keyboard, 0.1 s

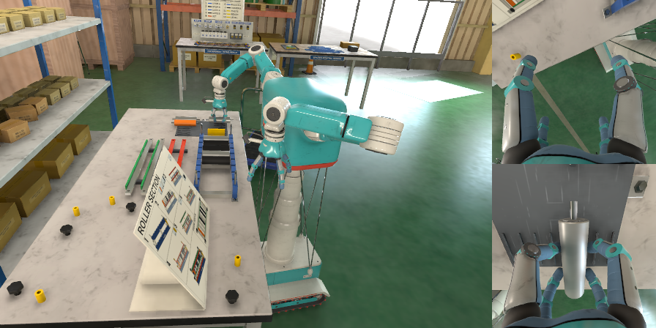R -116 684 1718, -1 100 0, 66 1 75, 49, tips 0 -31 123, 31 0 122, 0 32 123, -31 0 122. L 108 519 858, 0 100 0, -44 0 90, 126, tips 0 73 123, 73 0 123, 0 -73 123, -73 0 123. Base. Camera 1586, 3 49 87, 100 -6 0

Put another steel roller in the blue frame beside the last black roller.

R> r24 s1 x15
